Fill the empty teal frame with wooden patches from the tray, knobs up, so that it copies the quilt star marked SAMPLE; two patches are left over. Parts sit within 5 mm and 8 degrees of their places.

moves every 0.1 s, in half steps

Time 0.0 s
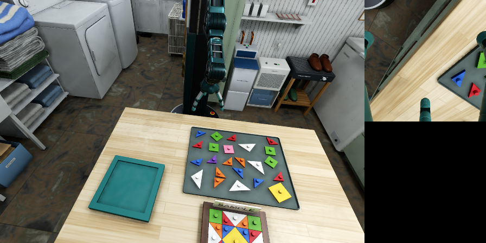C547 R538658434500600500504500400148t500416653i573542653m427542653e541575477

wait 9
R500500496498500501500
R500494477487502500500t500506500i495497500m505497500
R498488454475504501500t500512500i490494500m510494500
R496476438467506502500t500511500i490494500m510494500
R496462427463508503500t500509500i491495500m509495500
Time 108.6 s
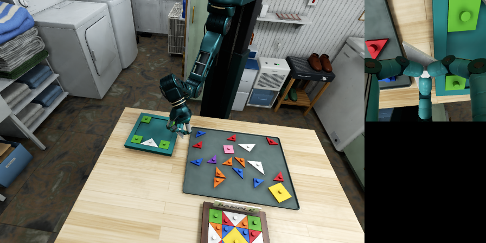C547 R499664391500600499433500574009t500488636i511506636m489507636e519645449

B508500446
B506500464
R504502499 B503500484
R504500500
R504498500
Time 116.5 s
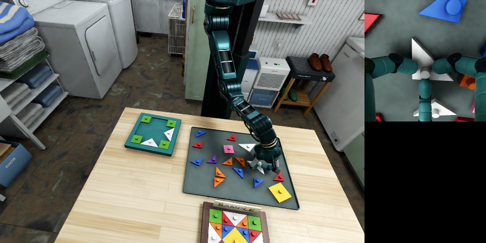C547 R591680355499600499413500550024t500480636i517510636m482510636e561629428

hold
Rt500505500i496498500m504498500
hold
Rt500505500i496498500m504498500
Rt500504500i496497500m504497500
Rt500503500i496498500m504498500
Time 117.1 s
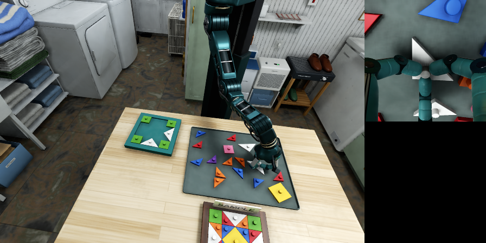C547 R591680355499600499413500550012t500486636i512507637m487507637e561630428

Rt500504500i496497500m504497500
Rt500501499i497498498m503498498
Rt500506494i490494491m510494491
Rt500511490i484491484m517490484
Rt500513490i482490484m518490484
Ri483490485
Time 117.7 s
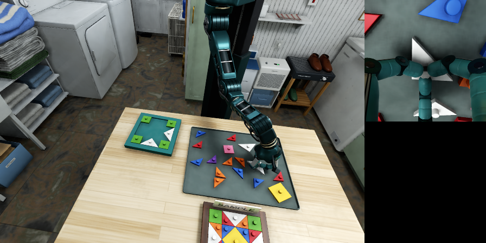C547 R591680355499600499413500550009t500488635i511506636m488507636e561630428

hold
Rt500512491
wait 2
R500482500
R496462500
R476438492500502500500
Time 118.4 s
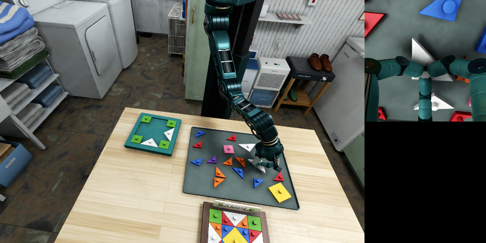C547 R591675354499600499413500550009t500488635i511506636m488507636e561629427

R449430485502506499500
R421440477502510499500
R403462475500512500500
R393482476500512500500
R389492478500514500500
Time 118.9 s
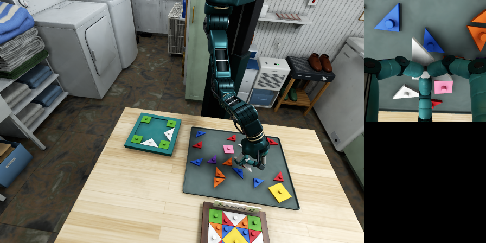C547 R569664349500600499418500558009t500488635i511506636m488507636e551625423

R387498483500514500500
R388500487500514500500
R390500492500512500500
R398500496501512502500
R421498500501510502500
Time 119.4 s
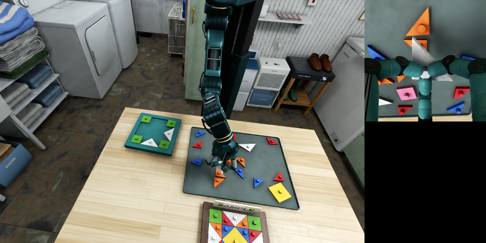C547 R541664346500600500426500567009t500488635i511506636m488507636e537623422

R447498501
R473500502500502500500
hold
R500500500
hold
B500500499
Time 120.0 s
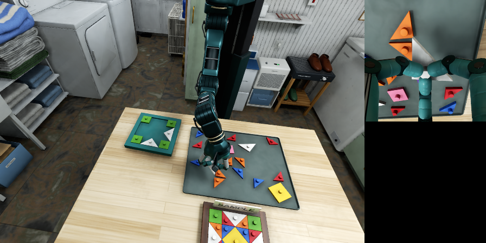C547 R536664346500600500427500568009t500488635i511506636m488507636e533622422

B500500491
B499500477
R498500501 B499500459
R496500501 B498500445
B498500434
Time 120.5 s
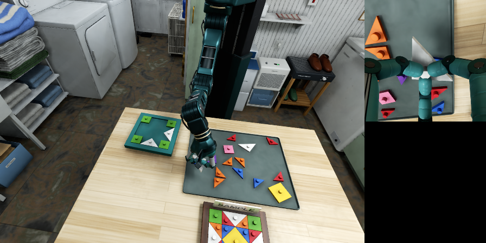C547 R520664350500600500434500575009t500488635i511506636m488507636e525622425

R496500501 B498500428
B498500426
R498500501500502500500 B498500429
B498500438
B498500450
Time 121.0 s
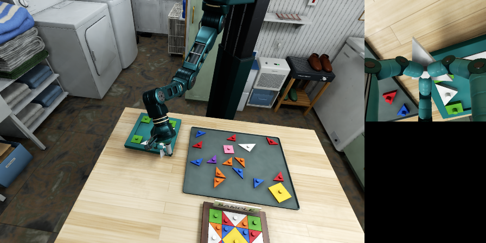C547 R482664365500600500455500589009t500488635i511506636m488507636e506622437

R504500499 B498500464
B499500482
B498500489
R503500497 B493500480
R500498500 B486500461
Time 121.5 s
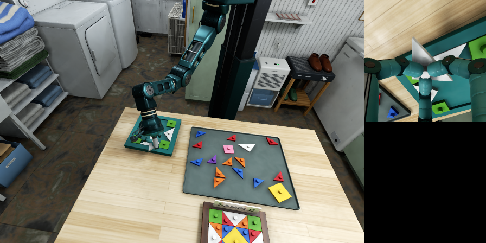C547 R472665373500600500463500593009t500488635i511506636m488507636e502622442

B480501445
R500496506 B477501436
B476501436
R500500500 B479501443
B484501456
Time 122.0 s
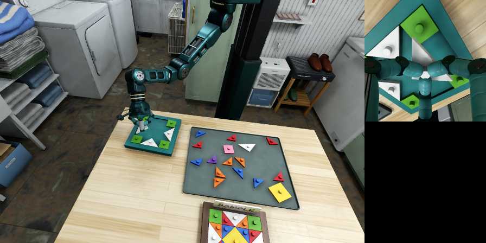C547 R456664397500600500483500599009t500488635i511506636m488507636e500623459

B491500474
R499502498
R500502496500498500500
hold
hold
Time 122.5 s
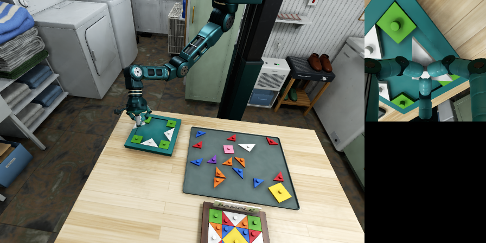C547 R453664402500600500487500599009t500488635i511506636m488507636e499622462

hold
hold
hold
hold
R497516503
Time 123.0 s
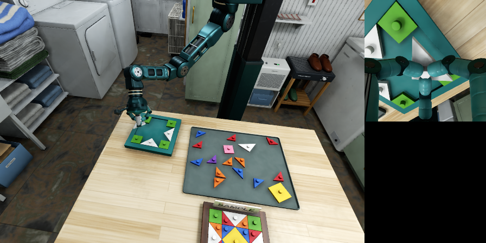C547 R454664402500600500487500599009t500488635i511506636m488507636e499622462

R496530506500498500500
R496536506
R497530503
R498518501
R500506500
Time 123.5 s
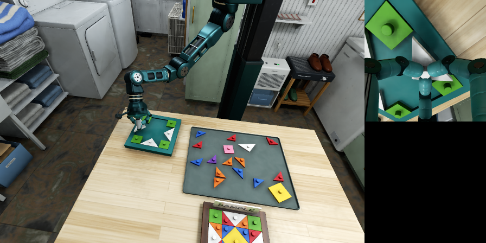C547 R453671403500600500486500599009t500488635i511506636m488507636e500624463

hold
hold
R500508500
R500514500
R503518501t500511492i483489485m517489484
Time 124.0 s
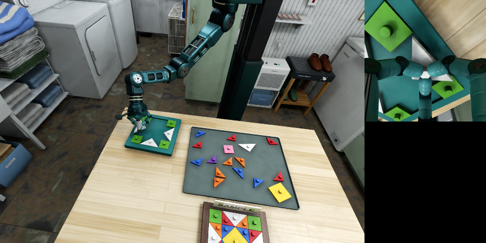C547 R453673403500600500486500599009t500488635i511506636m488507636e500624463

R503516501
R500514500
R500510500
R497508499
R498510501
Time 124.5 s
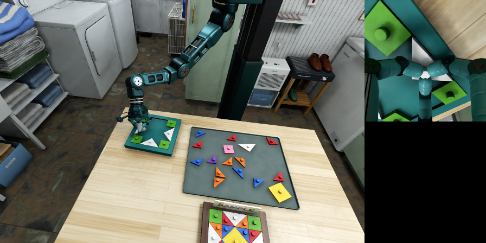C547 R453676403500600500486500599009t500488635i511506636m488507636e500625464

R497506499m517489484
R498504501m517489484
Rm517489484
R500502500m517489484
R500502500m517489484
Rm517489484
Rt500509494i487492489m514491488
R500500500t500503498i495497497m505497497
Rt500499500i501500500m499500500
R500498500t500498500
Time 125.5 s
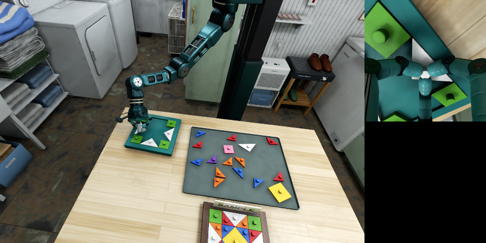C547 R453677403500600500486500599010t500487635i511506636m488507636e500624464

Rt500498500i502501500m498501500
Rt500498500i502501500m498501500
R500498500t500495500i505503500m495503500
hold
Rt500496501m497502500
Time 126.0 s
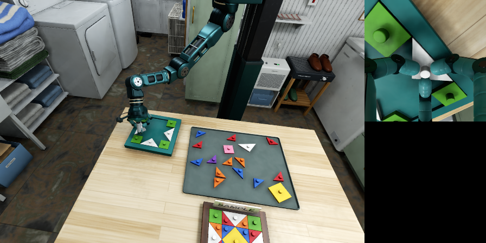C547 R453677403500600500486500599018t500483636i515509636m484509636e500624464

hold
hold
R502478499
R509456495500498500500
R535444474500490500500
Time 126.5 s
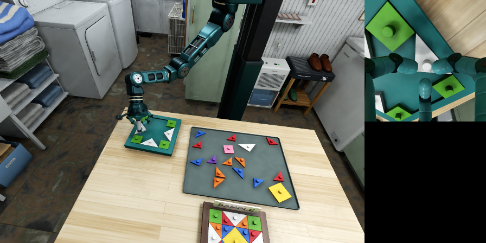C547 R454671402500600500485500599024t500480637i517510636m482510636e500624463

R564448454500484500500
R587464442500480500500
R597480440502478499500
R600494443501476497500
R602498447499476498500
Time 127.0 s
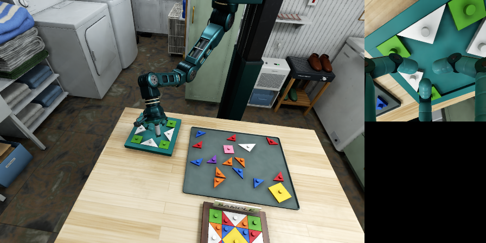C547 R477664388500600500466500594024t500480637i517510636m482510636e509624455

R605500454499478498500
R605500456500478500500
R609498459500476500500
R611500465500476500500
R611500471499476498500
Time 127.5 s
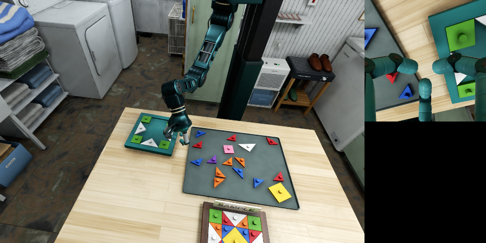C547 R504664377499600500448500585024t500480637i517510636m482510636e522627449

R612500475499476498500
R613498477500476500500
R613500483500476500500
R615500489500476500500
R615500493499478498500
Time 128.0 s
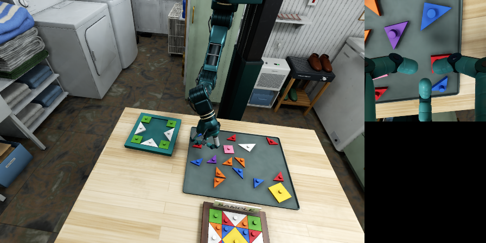C547 R534664372499600500431500572024t500480637i517510636m482510636e536630445

R614500497499478498500
R615500504502476499500
R614500508502474499500
R614500513500476500500
R613502517499476498500
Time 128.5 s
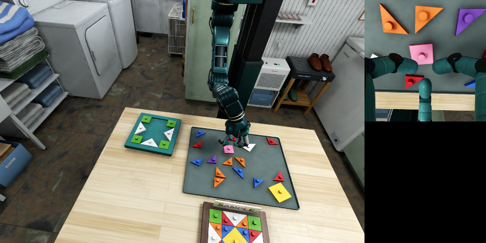C547 R563664374499600500417500556024t500480637i517510636m482510636e550632444

R613506522499476498500
R606518526500476500500
R593528527500478500500
R565536520500486500500
R536536510501492497500
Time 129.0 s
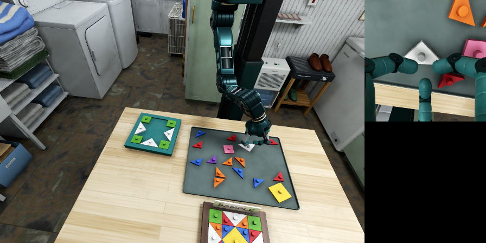C547 R586671379499600500409499541024t500480637i517510636m482510636e562636448

R512524504
R503508501
hold
hold
R500514500
R497526499
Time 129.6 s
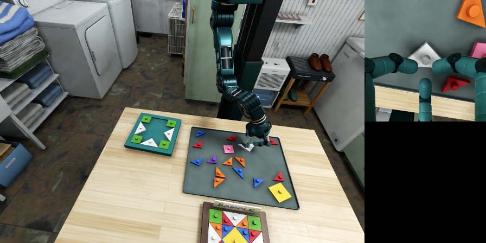C547 R587673380500600500408500540024t500480637i517510636m482510636e563637449

R497532499
R499528498498500501500
R501522502
R501514502
R500506500
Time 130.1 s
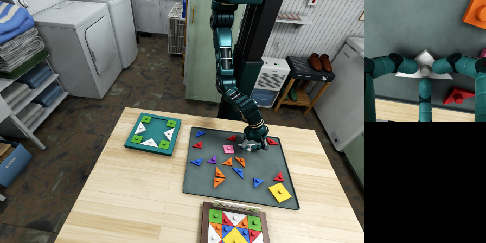C547 R586680380500600500408500540024t500480637i517510636m482510636e562639450

hold
hold
Rt500503500i498499500m502499500
Rt500506500i496498500m504498500
hold
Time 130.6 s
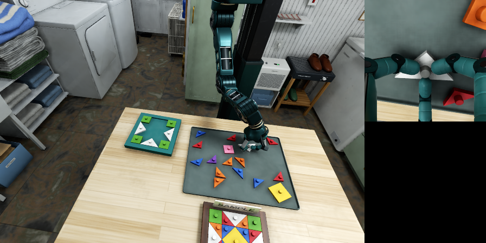C547 R586680379500600500408500540020t500483637i516509636m484509636e562639450

Rt500504500i496498500m504498500
Rt500504500i496498500m504498500
Rt500504500i496498500m504498500
Rt500499500i499500500m502499500
Rt500504496i493496495m507496495
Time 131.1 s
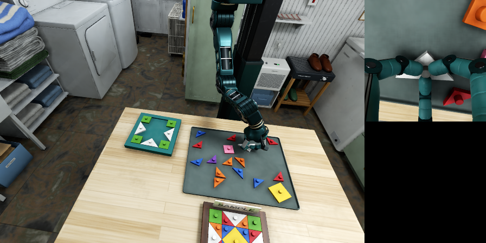C547 R586680379500600500408500540011t500487637i512507637m488507637e562639450

Rt500510492i486492488m513492488
Rt500514489i482489483m518490483
Ri483490485m517490485
hold
Rt500512491
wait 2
R500482500
R496462500
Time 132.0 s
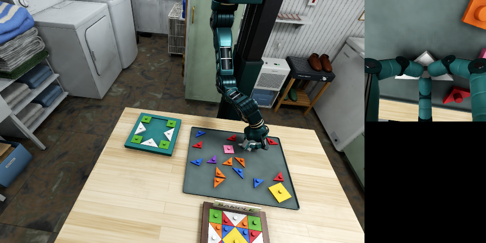C547 R586678379500600500408500540009t500488635i511506636m489507636e562639450

R478438493
R455428487
R425440481
R405462480
R393484483
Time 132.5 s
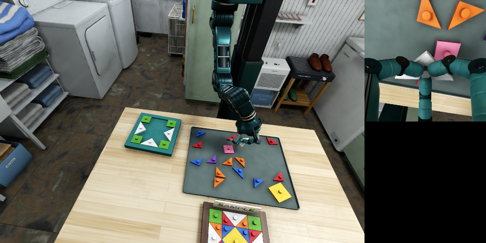C547 R570665376500600499408500540009t500488635i511506636m489507636e556633445

R392494485
R389498490501502502500
R389498495
R389500499
R388500504500500500500
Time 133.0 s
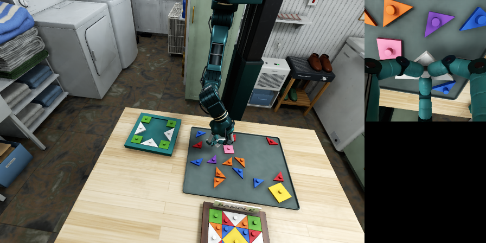C547 R542664374500600500409500541009t500488635i511506636m489507636e541628442

R388500510
R390498514
R392500519
R393500523
R394500529
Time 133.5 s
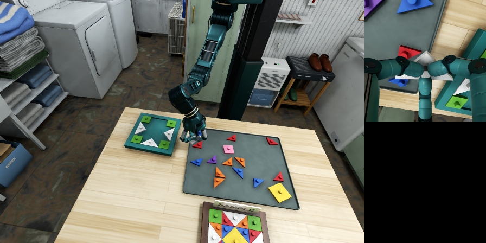C547 R513665379500600500409500541009t500488635i511506636m489507636e526623444

R394498531
R394498538
R396500541
R403500543
R411500542
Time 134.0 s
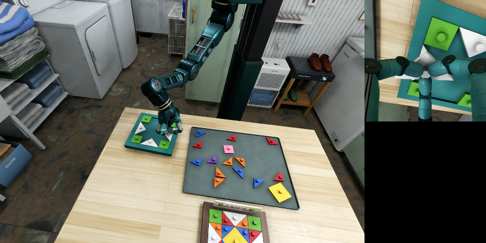C547 R487664389500600500409500541009t500488635i511506636m489507636e511617448

R431500537
R452500527t500512492i483490484
R477500513
R493498505
hold
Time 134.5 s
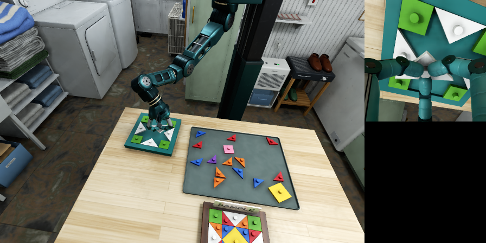C547 R479664394500600500409500541009t500488636i511506636m489507636e505614451

R500500500500502500500
R500500500
hold
B501500499
B507500493
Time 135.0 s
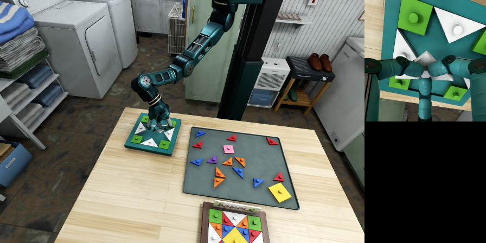C547 R478664394500600500409500542009t500488636i511506636m489507636e505614451

B517500484
B521500480
B514500488
B498500490
R510496498 B479500480
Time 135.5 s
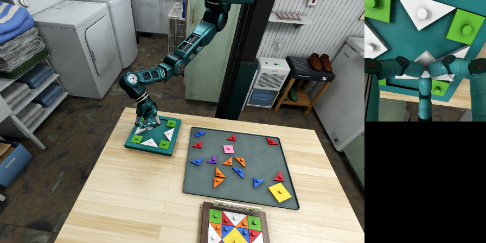C547 R466665398501600500411501546009t500488636i511506636m489507636e496614454

B462501461
R510492503 B451503447
R500496506 B448503444
B453503451
B466502465
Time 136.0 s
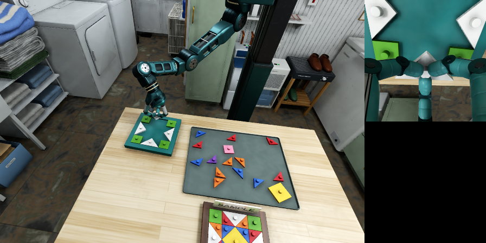C547 R474664416500600500420500560009t500488636i511506636m489507636e510614466

R499502496 B483501482
R499504496
hold
hold
R500498500
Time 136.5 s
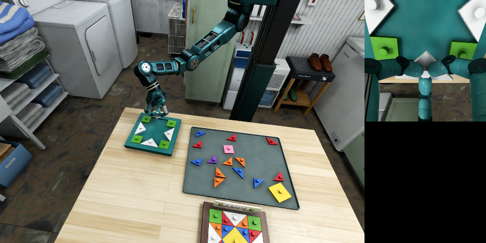C547 R474665417500600500421500562009t500488636i511506636m489507636e513615467

hold
hold
hold
hold
R498516501i482489484m517490484
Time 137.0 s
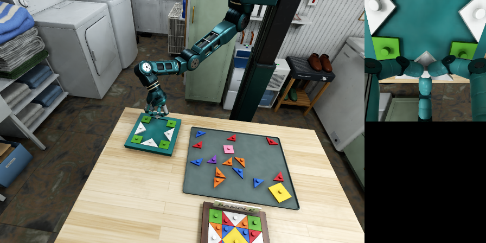C547 R474665417500600500421500561009t500488636i511506636m489507636e513614467

R500530500
R500536500
R500530500500498500500
R498518501
R500506500
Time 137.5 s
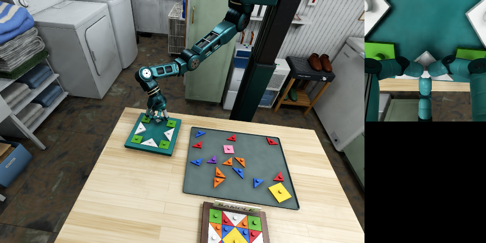C547 R474672417500600500421500561009t500488636i511506636m489507636e513614467

hold
hold
R500500500
R500502500
R500508500
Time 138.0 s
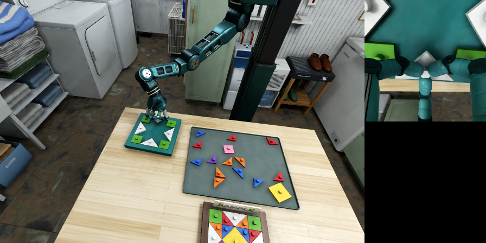C547 R474672417500600500421500561009t500488636i511506636m489507636e513615467

R502512499
R502516499
R500514500
R500514500
R500510500
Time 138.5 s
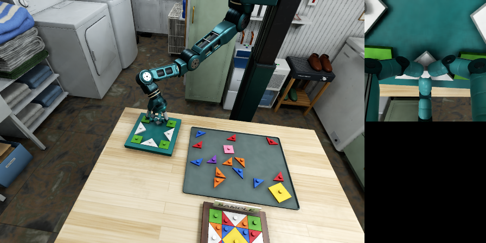C547 R474676417500600500421500561009t500488636i511506636m489507636e513614467

R501510502
R499508503
R499508503
hold
hold
Rt500509494i486491488m514492488
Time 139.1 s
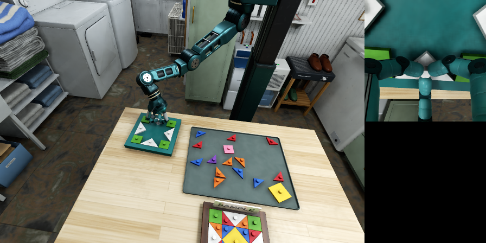C547 R474677417500600500421500561009t500488636i511506636m489507636e513615467

R501500502t500503498i495497496m505497496
Rt500499500i501500500m499500500
R500498500t500498500
Rt500498500i502501500m498501500
Rt500498500i502501500m498501500
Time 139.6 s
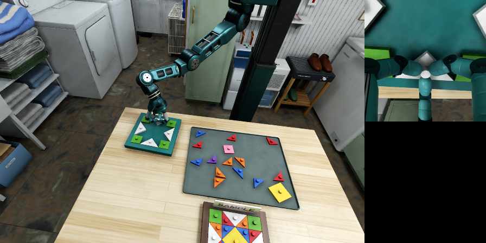C547 R474677417500600500421500561013t500486636i513507636m487508636e513615467

Rt500494500i505503500m495503500
hold
hold
hold
R502478499
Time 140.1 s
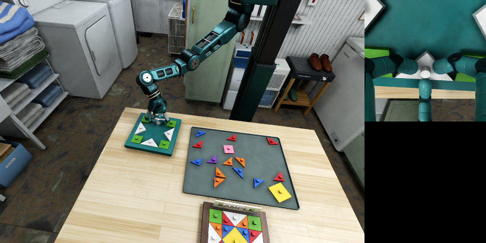C547 R474677417500600500421500561024t500480636i517510636m482510636e513615467

R506456493
R526444467500504500500
R548448439500508500500
R566464420500512500500
R573480415500514500500
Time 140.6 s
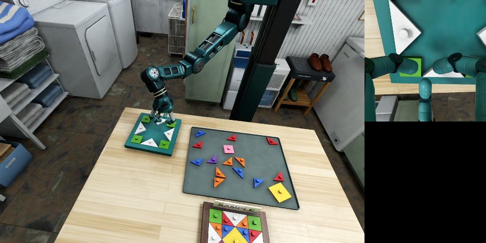C547 R484665404500600500425500566024t500480636i518510636m482510636e518615462

R577494415500514500500
R580498418500512500500
R586500423500512500500
R588500426500514500500
R592500431498514501500
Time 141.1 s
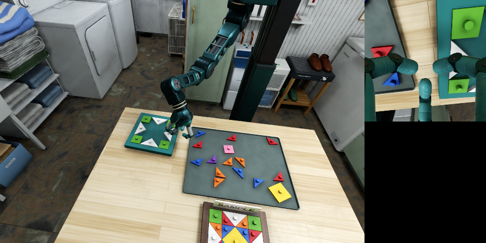C547 R506665384500600501433499574024t500480636i518510636m482510636e530616451

R594498432498514501500
R596500438497514499500
R598500444499514498500
R602500449500514500500
R604500452498512501500
